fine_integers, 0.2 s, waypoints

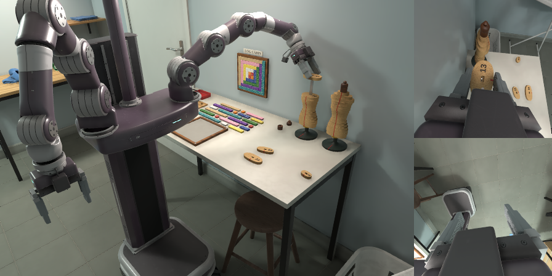R 307 -400 1006, 0 0 -100, 0 -100 0, 94. L 322 715 1074, 67 -7 -74, -11 -99 -1, 50. Base. Camera 1003 -499 1514, -67 56 -49, 67 74 -6
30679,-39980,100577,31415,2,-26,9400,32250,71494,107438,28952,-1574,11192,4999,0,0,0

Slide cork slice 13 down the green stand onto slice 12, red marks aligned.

30670,-40000,100572,31425,2,-17,9400,32250,71494,106638,28867,-1695,11339,3994,1,-5,-1
